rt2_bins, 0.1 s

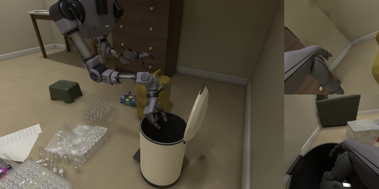R 601 -237 359, 65 -7 -76, -24 -96 -12, 33, tips 15 14 124, 23 79 125, 5 43 73, -11 40 65, -27 37 59. L 208 441 406, 20 49 -85, -49 -70 -52, 96, tips 15 12 123, 26 -105 124, 5 -106 125, -16 -106 122, -40 -102 103. Base. Camera 806 -847 896, -40 77 -50, 89 46 0

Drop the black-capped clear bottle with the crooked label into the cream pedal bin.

0 118 125 140 128 128 128 135 128 127 128 128 129 128 128 128 128 128 128 128 128 128 128 128 128 128 128 128 128 0 128 128 128 128 128 128 128 128 128 128 128 128 128 128 128 128 128 128
